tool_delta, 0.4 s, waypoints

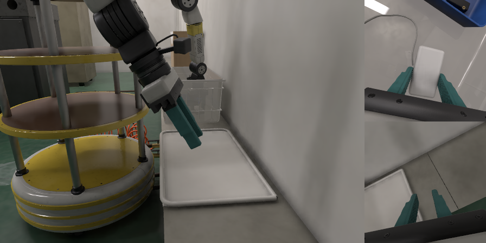R 24 203 476, 50 86 0, -14 8 -99, 32. L 90 426 1408, 2 97 23, 93 -11 35, 56. Camera 450, 0 33 94, 100 1 0

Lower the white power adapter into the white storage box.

R500500500500500500500 L500500500500500500528
